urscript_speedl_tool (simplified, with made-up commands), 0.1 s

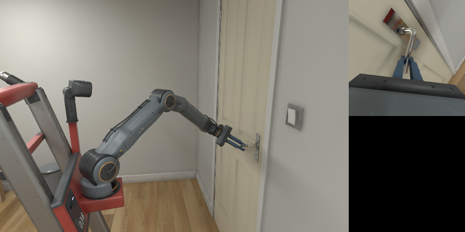R 423 541 1313, 85 48 -19, -51 72 -46, 18. Camera 1641, 0 25 97, 100 1 0

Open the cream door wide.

speedl(in_tool([0.013, 0.042, 0.026, -0.01, 0.31, -0.47]), a=5)
rq_move(253)
